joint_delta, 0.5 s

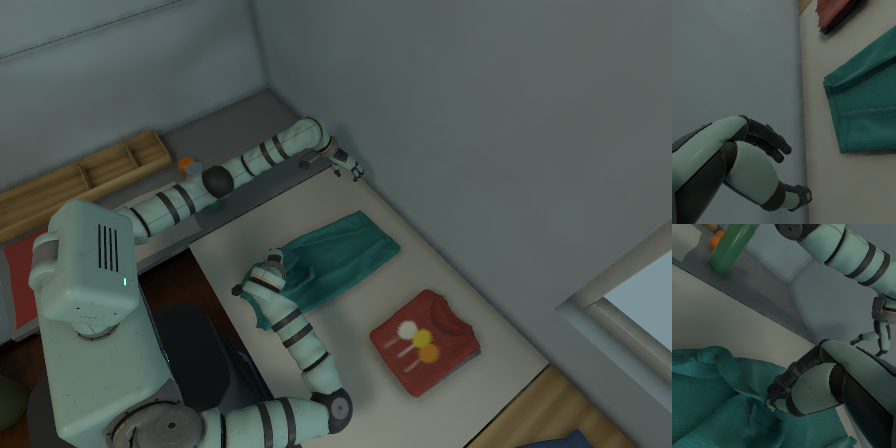R joints 70 32 -52 124 70 -91 65, 433 62 103, 9 13 -99, 57 81 16, 0, tips 13 31 106, 18 41 105, 5 40 106. L joints 84 34 -21 48 84 -89 -12, 750 200 151, 15 13 -98, -65 76 0, 40, tips 13 -13 105, 18 -66 105, 4 -65 105. Torso joints 154. Base. Camera 347 -417 980, 28 49 -83, 84 -54 -3

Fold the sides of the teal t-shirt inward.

R431536483534430490546501t502521491i498487494m499492495 L500500500500500500500500t500500500i500500500m499499500
